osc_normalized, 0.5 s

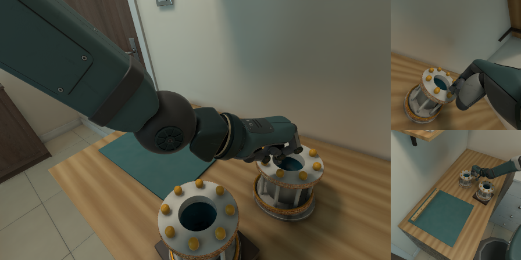R 660 -222 154, 37 -8 -93, 83 -42 37, 0, tips 21 44 80, 18 46 124, 6 44 74. Base. Camera 403 -362 425, 44 70 -57, 79 -61 -13

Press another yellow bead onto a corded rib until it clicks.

[-0.003, -0.043, -0.015, 0.003, -0.001, -0.016, 1.00, 0.000, 0.000, 0.000, 0.000, 0.000, 0.000, 0.000, 0.000, 0.000, 0.000, 0.000, 0.000]
